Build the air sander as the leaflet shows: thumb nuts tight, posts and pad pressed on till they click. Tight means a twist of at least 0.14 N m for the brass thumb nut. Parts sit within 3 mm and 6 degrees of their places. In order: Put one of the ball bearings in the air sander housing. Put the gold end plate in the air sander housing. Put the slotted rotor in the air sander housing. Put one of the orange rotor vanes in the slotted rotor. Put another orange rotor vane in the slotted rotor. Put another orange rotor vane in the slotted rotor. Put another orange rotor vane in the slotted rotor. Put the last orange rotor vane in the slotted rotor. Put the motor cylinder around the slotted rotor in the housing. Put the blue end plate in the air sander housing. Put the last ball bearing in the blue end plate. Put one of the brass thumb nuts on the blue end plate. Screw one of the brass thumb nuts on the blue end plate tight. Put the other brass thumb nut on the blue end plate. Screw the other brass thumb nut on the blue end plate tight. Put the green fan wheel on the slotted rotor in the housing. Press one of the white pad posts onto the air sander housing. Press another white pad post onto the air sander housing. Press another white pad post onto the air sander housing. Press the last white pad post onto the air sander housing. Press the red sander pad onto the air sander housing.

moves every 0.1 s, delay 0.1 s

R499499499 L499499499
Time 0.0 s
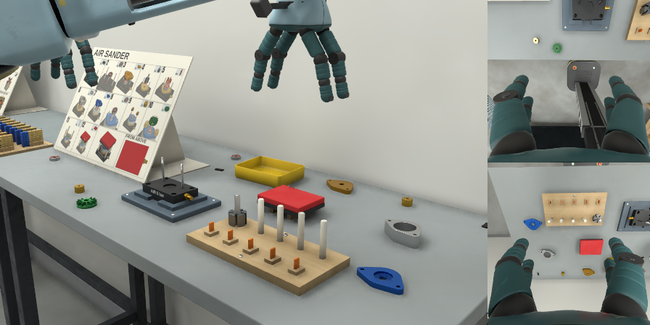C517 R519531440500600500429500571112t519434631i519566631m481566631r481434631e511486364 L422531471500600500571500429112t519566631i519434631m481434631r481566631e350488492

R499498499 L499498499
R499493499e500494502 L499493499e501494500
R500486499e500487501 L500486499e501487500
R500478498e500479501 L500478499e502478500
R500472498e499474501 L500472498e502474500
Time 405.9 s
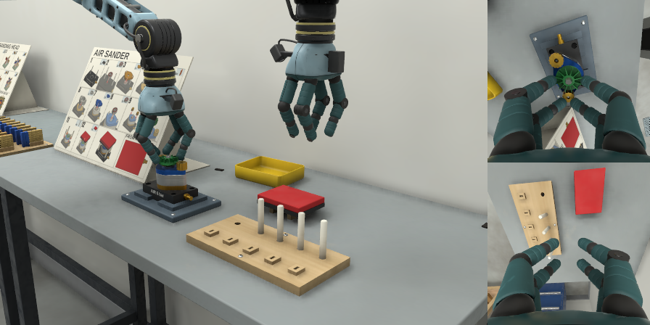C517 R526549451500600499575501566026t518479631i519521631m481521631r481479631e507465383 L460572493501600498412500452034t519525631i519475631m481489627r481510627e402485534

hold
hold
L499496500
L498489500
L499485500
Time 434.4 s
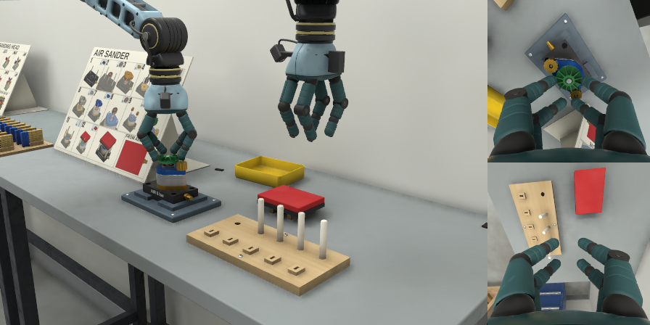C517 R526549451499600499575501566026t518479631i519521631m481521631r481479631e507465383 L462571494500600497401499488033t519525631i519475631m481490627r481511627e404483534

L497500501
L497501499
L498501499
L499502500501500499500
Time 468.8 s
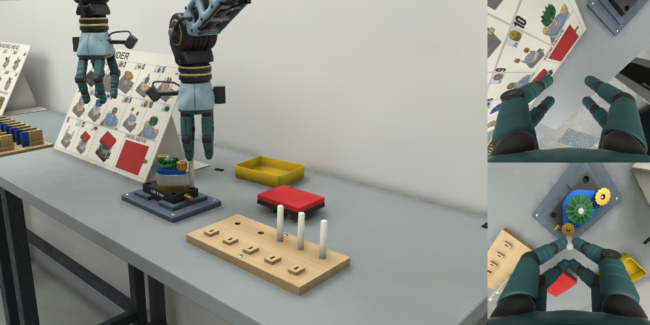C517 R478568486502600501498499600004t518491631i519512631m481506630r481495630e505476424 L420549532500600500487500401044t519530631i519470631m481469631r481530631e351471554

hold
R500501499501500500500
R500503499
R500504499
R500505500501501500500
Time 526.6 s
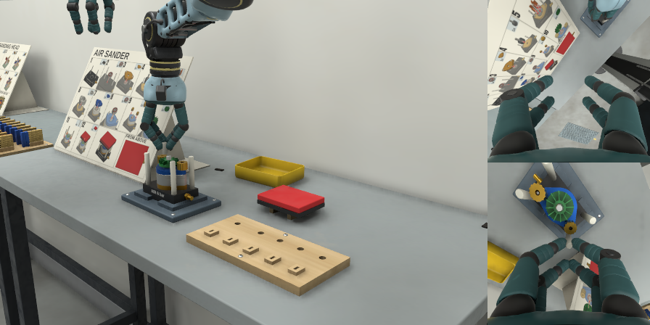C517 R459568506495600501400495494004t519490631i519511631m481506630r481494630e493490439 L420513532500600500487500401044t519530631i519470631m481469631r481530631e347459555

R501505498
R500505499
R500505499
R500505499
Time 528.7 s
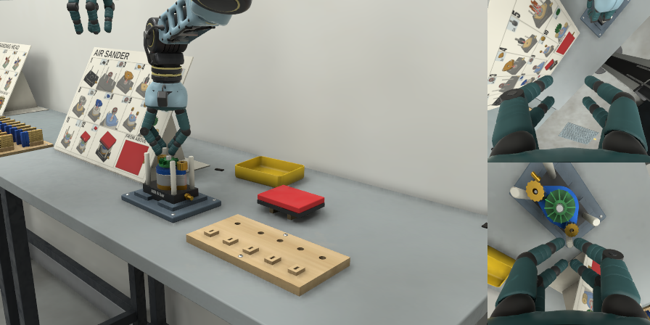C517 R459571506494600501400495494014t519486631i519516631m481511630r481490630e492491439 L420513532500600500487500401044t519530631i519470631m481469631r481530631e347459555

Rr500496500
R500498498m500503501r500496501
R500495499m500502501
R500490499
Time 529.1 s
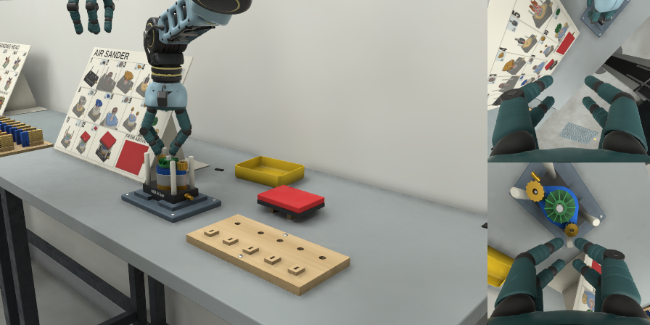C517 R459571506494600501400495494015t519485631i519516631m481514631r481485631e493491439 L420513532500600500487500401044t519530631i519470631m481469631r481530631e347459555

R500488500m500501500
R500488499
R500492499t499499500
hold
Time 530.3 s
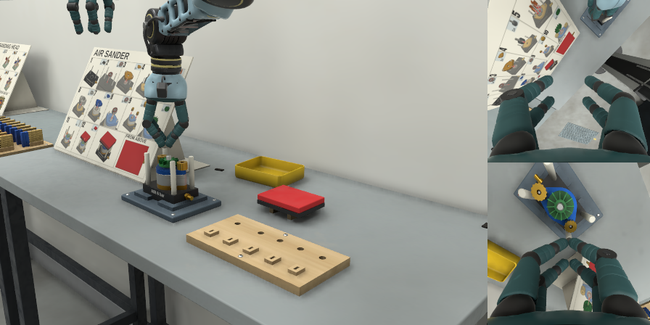C517 R459567506494600501400495494000t518493631i519507632m481507631r481493632e493489439 L420513532500600500487500401044t519530631i519470631m481469631r481530631e347459555

R500501498t500510495i500484492m500485493r500516492
R500503498t500510495i500483491m500484492r500516492
R500504499t500504499i500494498m500495498r500506498
R500505499
R500506499t500506498i500490496m500491496r500510496
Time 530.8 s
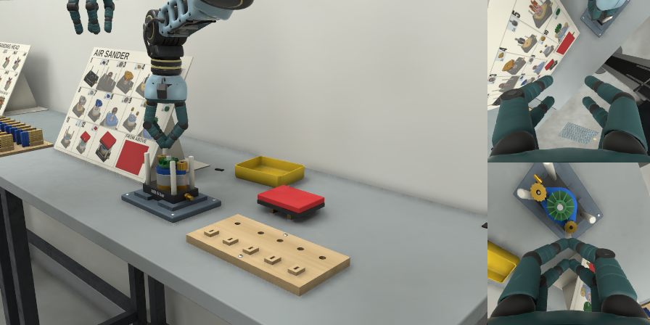C517 R459568506494600501400494494000t518493631i519505631m481506631r481494631e493490439 L420513532500600500487500401044t519530631i519470631m481469631r481530631e347459555

R500507498t500508497i500489495m500489495r500511495
R501508498t500509496i500488494m500488494r500512494
R501509498i500487494m500487494r500513493
Rt500510495i500486493m500486493r500515492
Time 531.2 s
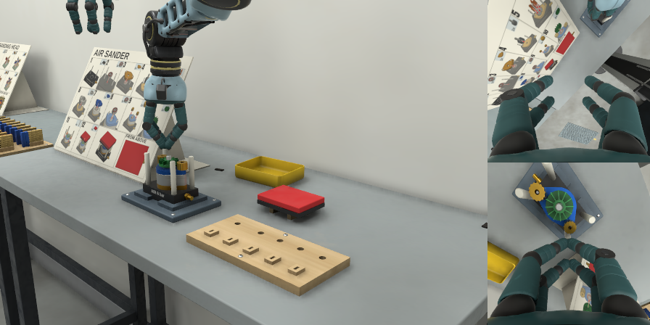C517 R459568506494600501400494494000t518493631i519504630m481506631r481495631e493490439 L420513532500600500487500401044t519530631i519470631m481469631r481530631e347459555

Rt500511495i500485493m500484492r500516492
Ri500484492m500483491r500517491
Rt500512494i500483491m500482490r500518490
Rt500513494i500482491m500481490r500519490
Rt500514493i500480490m500480489r500520488
R502504499t500515493i500479489m500479488r500521488
R502500499t500515492i500478488m500478487r500522486
R502496499502500499500t500516492i500477487m500477486r500523486
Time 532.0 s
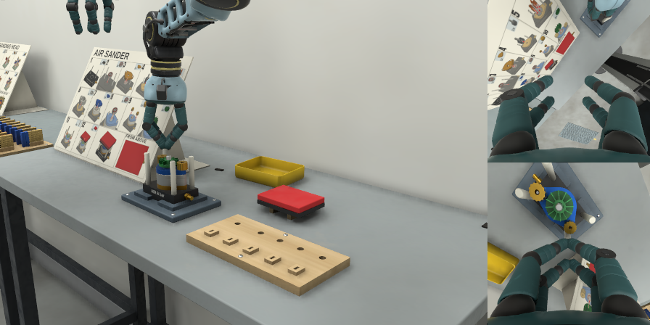C517 R459568506494600500400494494000t518494630i519505630m481506631r481496631e493490439 L420513532500600500487500401044t519530631i519470631m481469631r481530631e347459555

R502493499i500476486m500476486r500524485
R501492499t500517491i500474484m500475484r500525484
Rt500513493i500479488m500480488r500520488
Rt500514493i500478487m500478487r500521487
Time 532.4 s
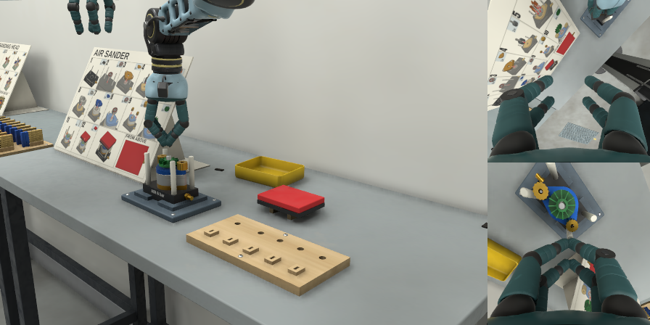C517 R460566506495600502400495494000t518495630i519505630m481506631r481496631e494489439 L420513532500600500487500401044t519530631i519470631m481469631r481530631e347459555

Ri500477487m500477487r500523487
Rt500516492i500476486m500476486r500524486
Rt500516491i500475485m500475485r500525484
Rt500515492i500476485m500477486r500523485
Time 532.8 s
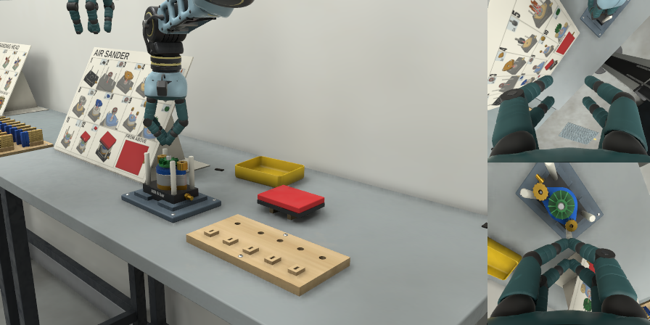C517 R459566506495600502400495494000t518494630i519505631m481506631r481496631e494489439 L420513532500600500487500401044t519530631i519470631m481469631r481530631e347459555

R500500498t500507495i500487491m500486491r500513491
Rt500495499i500503498m500502498r500497498
Rt500488500i500513500m500511500r500487500
Rt500489501m500512501r500487501
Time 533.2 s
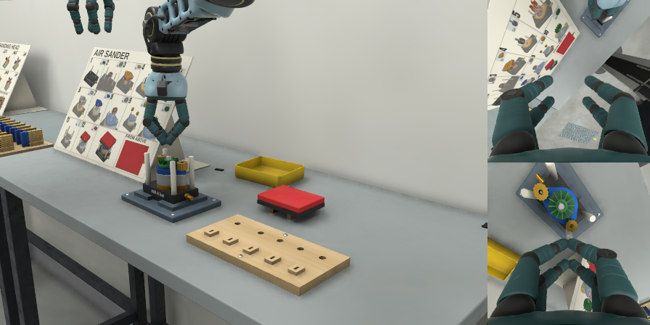C517 R460566506495600502400495494002t518490630i519507629m481508629r481492630e494489438 L420513532500600500487500401044t519530631i519470631m481469631r481530631e347459555

Ri500510502m500509502r500490502
Rt500498501m500504501r500496501
hold
Rt500501500i500500501
Rt500501500r500501500
Ri500499500m500499500
Rt500501500
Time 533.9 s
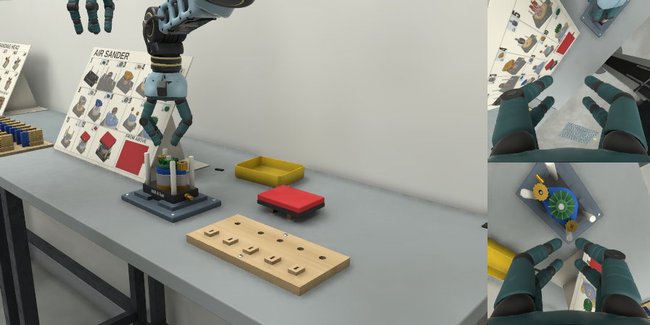C517 R460566506495600502400495494017t518484631i519516631m481516631r481484631e494489438 L420513532500600500487500401044t519530631i519470631m481469631r481530631e347459555

Rt500498500i500502499m500502500r500498500
R500495499t500486500i500514500m500515500r500485500
R501488498t500474500i500526500m500526500r500474500
R506481496500498500500t500468500i500533500m500533500r500467500
R514477492500495500500
R527479486500492500500
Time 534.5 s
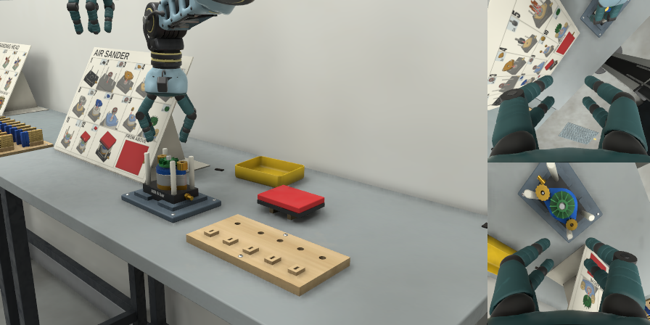C517 R460562506495600502400495493071t518455632i519542632m481542632r481458632e496487437 L420513532500600500487500401044t519530631i519470631m481469631r481530631e347459554

R540485479500489500500r500494499
R553494473499485499500
R563502468499481499500
R569506466499478498500
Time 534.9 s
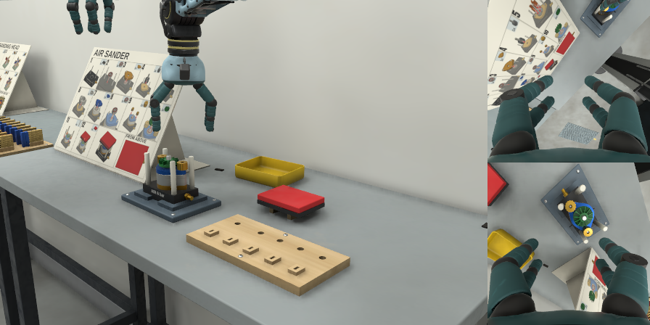C517 R474558499495600501402496480087t518448631i519552631m481552631r481448631e502483427 L420513532500600500487500401044t519530631i519470631m481469631r481530631e347459554

R571508465500476498500
R572509465500475497500
R572510464500475497500
R567513466500477498500
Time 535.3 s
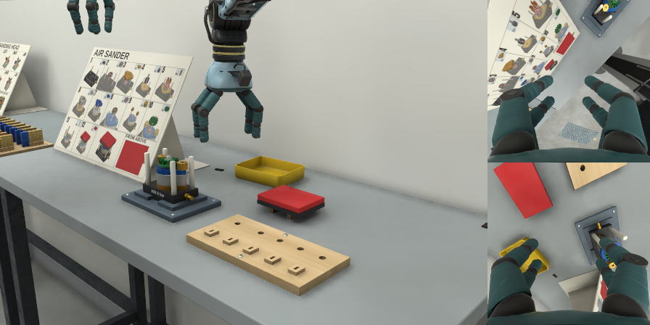C517 R497561489497600500411498455088t518448631i519552631m481552631r481448631e507480415 L420513532500600500487500401044t519530631i519470631m481469631r481530631e347459554

R561519469500480498500
R549527475500483498500
R536535481500486498500
R522537488500490498500
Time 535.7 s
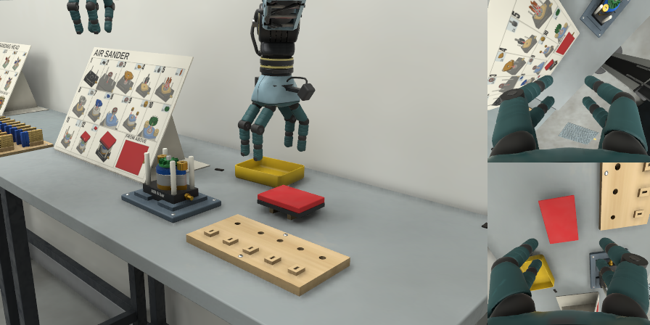C517 R517568479498600500423499436088t518448631i519552631m481552631r481448631e507482410 L420513532500600500487500401044t519530631i519470631m481469631r481530631e347459554

R511535493500493498500e494514510
R504528497e495510511
R500520499501498499500
R499512499
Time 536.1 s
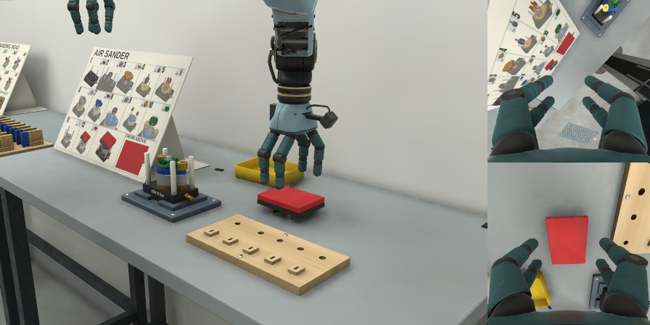C517 R521579477499600499429499430088t518448631i519552631m481552631r481448631e505486412 L420513532500600500487500401044t519530631i519470631m481469631r481530631e347459554

hold
hold
hold
hold
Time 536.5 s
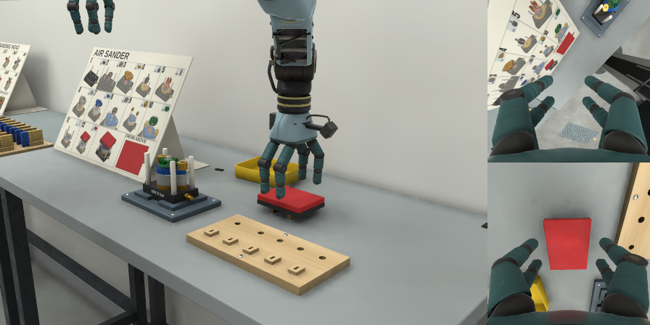C517 R521581477500600500429500430088t518448631i519552631m481552631r481448631e505486413 L420513532500600500487500401044t519530631i519470631m481469631r481530631e347459554

hold
R498499500
hold
R498499500
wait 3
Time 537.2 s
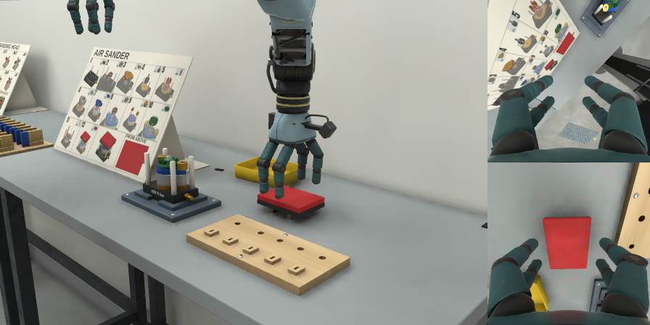C517 R521581477500600500429500430088t518448631i519552631m481552631r481448631e505486413 L420513532500600500487500401044t519530631i519470631m481469631r481530631e347459554

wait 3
R499509500
R499518501499499500500
R499522501
R499520500
R499512500
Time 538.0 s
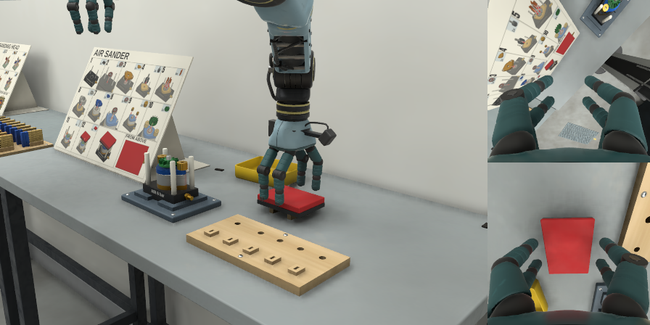C517 R521586478499600499429499429088t518448631i519552631m481552631r481448631e503490416 L420513532500600500487500401044t519530631i519470631m481469631r481530631e347459555

R499506499
hold
Rt500506500i500494500m500495500r500506500
Rt500512500i500488500m500489500r500512500
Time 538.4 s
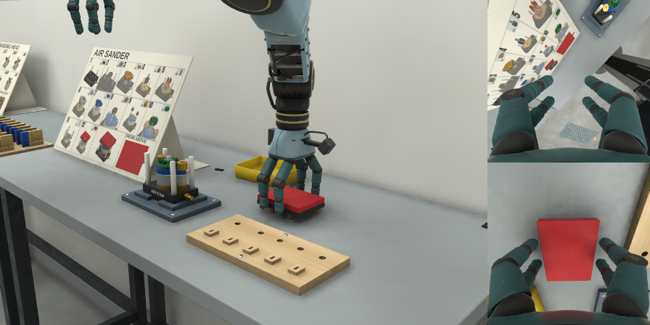C517 R521588478500600499430499429088t518448631i519552631m481552631r481448631e503491417 L420513532500600500487500401044t519530631i519470631m481469631r481530631e347459555

Rt500512500m500489500r500512500
Rt500505500i500490500m500490500r500505500
Rt500504500i500493500m500494500r500506500
Rt500516499i500475498m500476498r500524498
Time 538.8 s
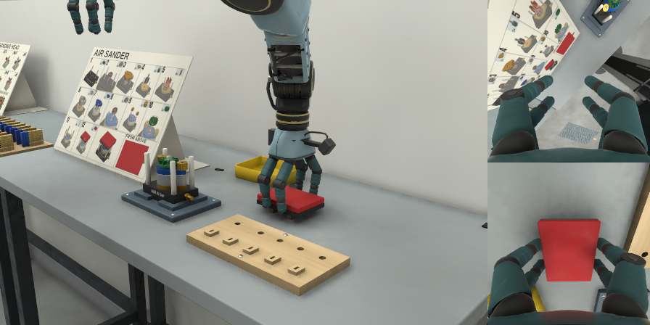C517 R521589478500600499430499429071t518457631i519544631m481544631r481457631e503491417 L420513532500600500487500401044t519530631i519470631m481469631r481530631e347459554

Rt500528495i500460491m500461492r500541491
Rt500531493i500454487m500455488r500545487
Rt500530494
Ri500454487m500455488
Rr500543488
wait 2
R499492499
R499483499
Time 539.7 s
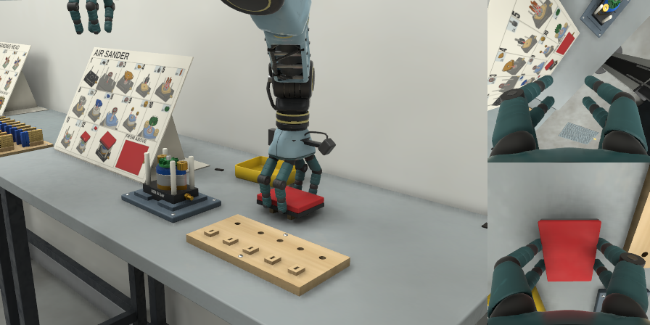C517 R521588478500600499429499429069t518459631i519544631m481544631r481458631e503490417 L420513532500600500487500401044t519530631i519470631m481469631r481530631e347459554

R498469500
R495457500
R488445501
R480441503
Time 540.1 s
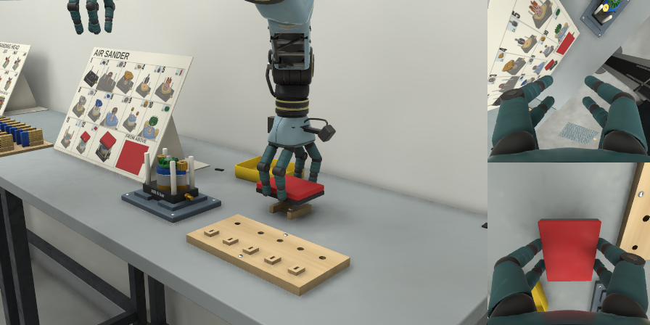C517 R520579478500600500429500429069t518459631i519544631m481544631r481458631e506484412 L420513532500600500487500401044t519530631i519470631m481469631r481530631e347459555

R468446506500500500500
R457457508
R445471510
R436482512
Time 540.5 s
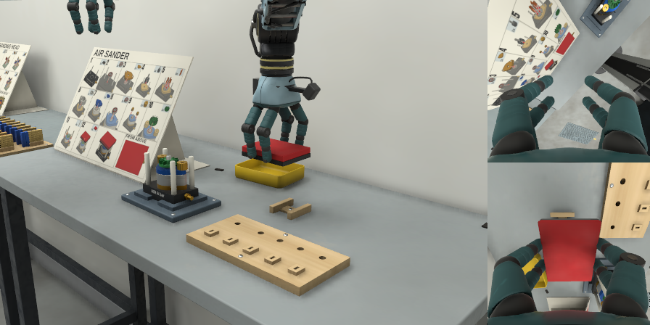C517 R510562480501600500429501429069t518459631i519544631m481544631r481458631e508478409 L420513532500600500487500401044t519530631i519470631m481469631r481530631e347459555

R430488514e497501521
R428491514e496501526
R428491514e494503529
R429493513
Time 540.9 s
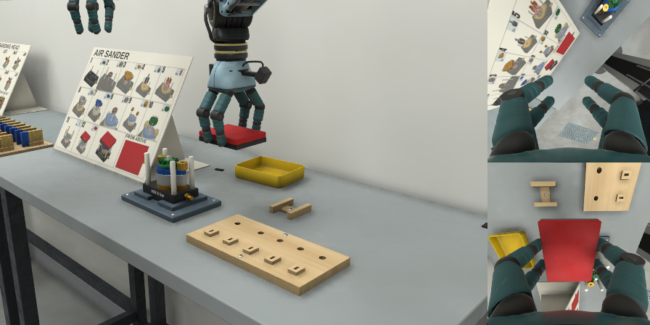C517 R488558485501600500429500429069t518459631i519544631m481544631r481458631e507479416 L420513532500600500487500401044t519530631i519470631m481469631r481530631e347459555

R435498512
R443505510501499500500
R458514507
R472520504
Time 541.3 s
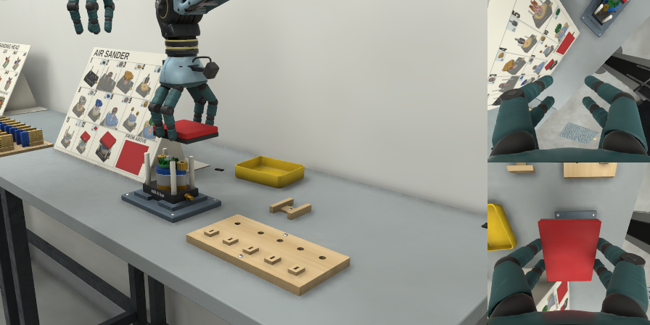C517 R467558489501600500430501429069t518459631i519544631m481544631r481458631e503482426 L420513532500600500487500401044t519530631i519470631m481469631r481530631e347459555

R486521501
R494516500
R498510499
hold
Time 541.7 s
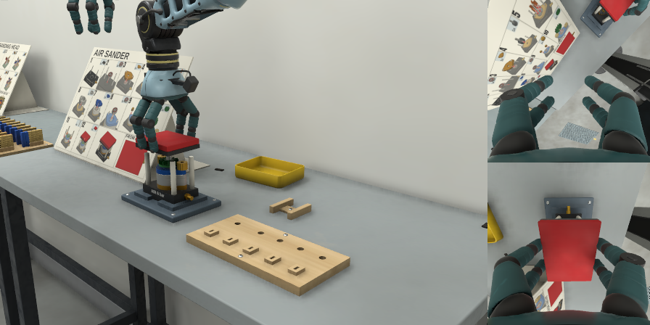C517 R462564490501600500430501429069t518459631i519544631m481544631r481458631e501486428 L420513532500600500487500401044t519530631i519470631m481469631r481530631e347459555

hold
hold
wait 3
R501499498
hold
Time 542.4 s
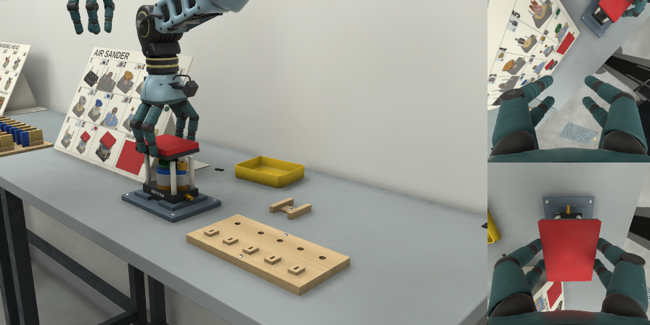C517 R462565490501600500430501429069t518459631i519544631m481544631r481458631e501486428 L420513532500600500487500401044t519530631i519470631m481469631r481530631e347459555

hold
hold
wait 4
R500500499499500501500
R501500500
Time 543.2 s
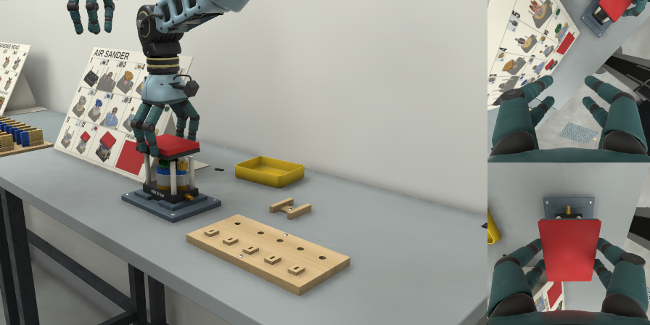C517 R462565490500600500430500429069t518459631i519544631m481544631r481458631e501486428 L420513532500600500487500401044t519530631i519470631m481469631r481530631e347459555

R501501500498500502500
R501502500
R500503499
R500504499
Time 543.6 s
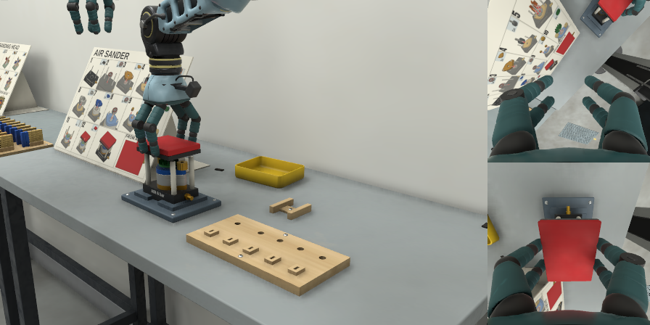C517 R463566490499600498430498429069t518459631i519544631m481544631r481458631e501486428 L420513532500600500487500401044t519530631i519470631m481469631r481530631e347459555

R500505499
R500506499
R499506499
hold
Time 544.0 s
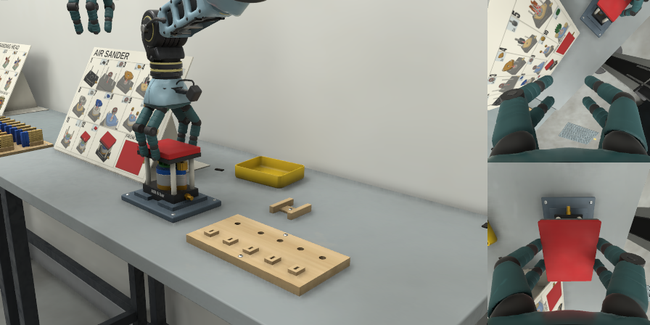C517 R463568490499600498430498429069t518459631i519544631m481544631r481458631e500487429 L420513532500600500487500401044t519530631i519470631m481469631r481530631e347459555

R499502499
hold
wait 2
R500501499
R500503499
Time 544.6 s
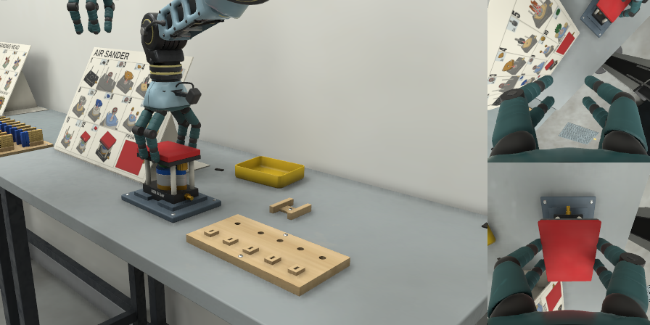C517 R463569490499600498430498429069t518459631i519544631m481544631r481458631e500488429 L420513532500600500487500401044t519530631i519470631m481469631r481530631e347459555

R500505499
R500507498
R500508498
R500510498
hold
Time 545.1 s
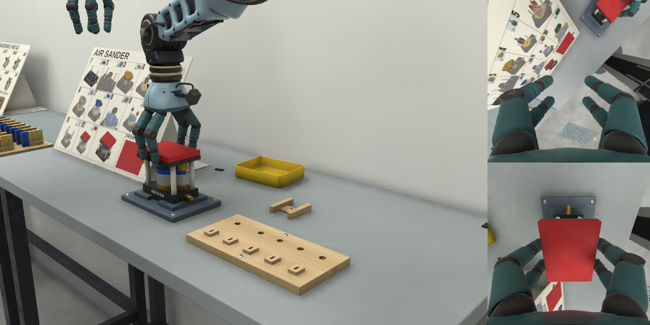C517 R463569490499600499430499429069t518459631i519544631m481544631r481458631e500488429 L420513532500600500487500401044t519530631i519470631m481469631r481530631e347459555

hold
hold
R500503498
R500498498
R500497498
